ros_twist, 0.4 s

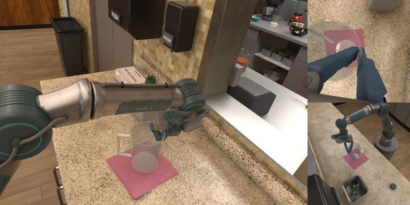R 632 72 143, 3 38 -92, 98 -20 -6, 2. Camera 304 -372 668, 44 69 -57, 87 -48 9

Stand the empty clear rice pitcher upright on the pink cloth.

twist: {linear: {x: -0.007, y: -0.001, z: -0.032}, angular: {x: 0.00, y: 0.00, z: 0.00}}
gripper: {position: 0.000}
